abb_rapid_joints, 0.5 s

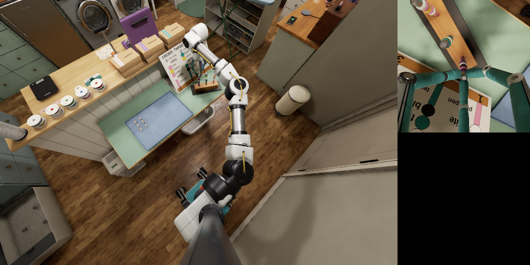R joints 110 48 -94 53 94 -99 -87, 693 -542 166, 0 1 -100, -3 100 1, 8, tips 0 -10 199, 9 5 200, -9 5 200. Torso joints 253. Base. Camera 130 -47 951, 27 -23 -93, -66 -75 0
MoveAbsJ [110.3,48.1,-94.4,52.6,93.7,-99.3,-87.1], vmax, fine, tool0;
g_MoveTo 8.2;
Set_thumb [0.0,-10.4,198.9];
Set_index [9.4,5.1,199.5];
Set_middle [-9.0,5.2,199.6];
Set_torso [253.4];
Set_base [0.0,0.0,0.0];

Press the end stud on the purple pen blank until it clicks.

MoveAbsJ [110.2,47.3,-94.3,50.9,93.6,-99.3,-88.0], vmax, fine, tool0;
g_MoveTo 0.0;
Set_thumb [0.0,-7.4,198.9];
Set_index [5.4,3.1,198.5];
Set_middle [-5.0,3.2,198.7];
Set_base [0.0,-0.1,0.0];
